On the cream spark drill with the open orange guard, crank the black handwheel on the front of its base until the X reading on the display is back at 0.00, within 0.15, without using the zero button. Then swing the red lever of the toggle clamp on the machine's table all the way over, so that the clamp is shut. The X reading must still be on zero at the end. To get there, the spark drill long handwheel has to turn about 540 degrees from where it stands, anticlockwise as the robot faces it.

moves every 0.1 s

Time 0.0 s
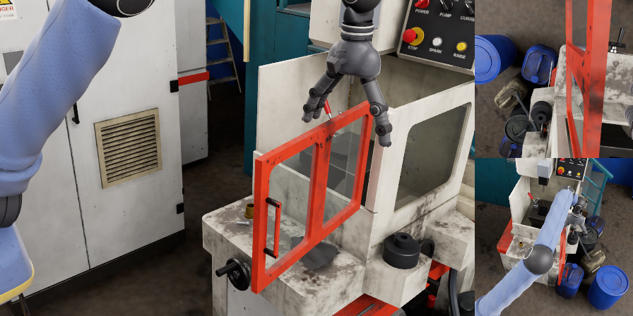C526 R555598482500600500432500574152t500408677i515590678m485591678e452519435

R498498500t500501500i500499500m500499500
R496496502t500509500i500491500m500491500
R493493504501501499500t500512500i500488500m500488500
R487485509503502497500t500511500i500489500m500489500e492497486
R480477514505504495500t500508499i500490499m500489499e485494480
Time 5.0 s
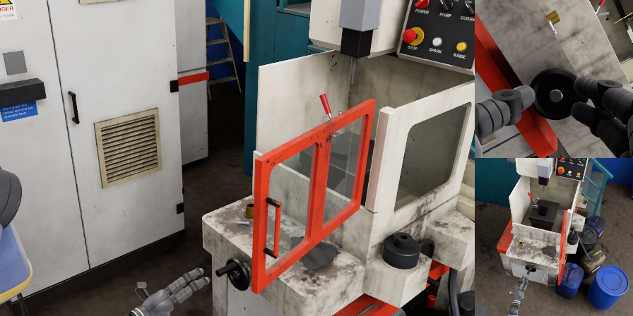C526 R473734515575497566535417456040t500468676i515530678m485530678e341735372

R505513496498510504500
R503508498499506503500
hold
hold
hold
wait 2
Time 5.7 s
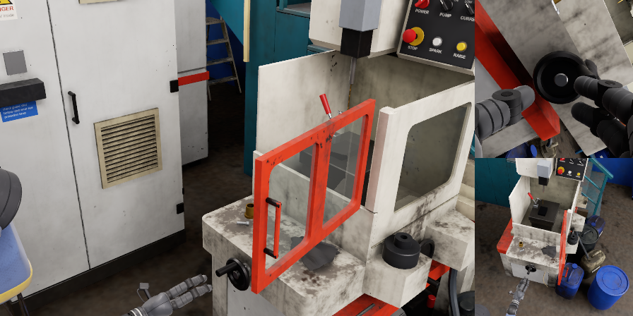C526 R474737513579500561535418454040t500468676i515530678m485530678e334738379

R499498502
hold
hold
hold
R501495499507500506500i500499500m500499500
R504490498516499513500t500506499i500495499m500495499
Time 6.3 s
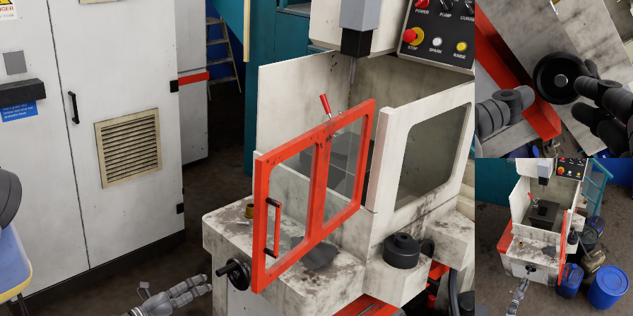C526 R474736513579500561538422451039t500468676i515530678m485530678e334738379

R507485498524499519500t500503500i500497500m500497500
R510482498530500524500t500505499i500496499m500497499
R511483501534500527500t500499501i500500501m500500501
R512486503535500528500t500503501i500496501m500496501
R513489506535500529500t500503501e514508506
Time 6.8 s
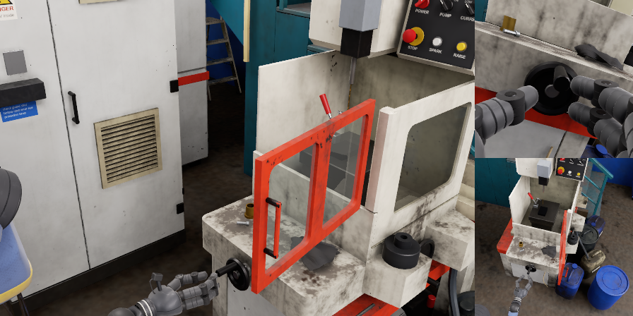C526 R480728513579500561561483422032t500472677i515526678m485527678e338740380

R514492509535500529500t500505500i500494500m500495500e516510509
R515495511535500528500i500498499m500498499e514512513
R516496512535500528500t500509497i500492498m500492498
R515498512533500528500t500503500i500497500m500497500
R512499511526500522500t500505498i500495499m500496499
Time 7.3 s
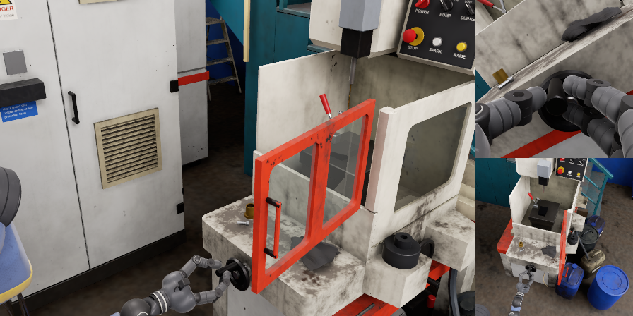C526 R488726518579500562547564440015t500481675i515518677m485519677e346747388

R509498508518500515500t500510497i500492498m500493498
R504498504509500508500t500517493i500487495m500487495
Rt500518493i500486495m500486495
Rt500516493i500489495
R500500501498500498500t500516493i500488496m500485495
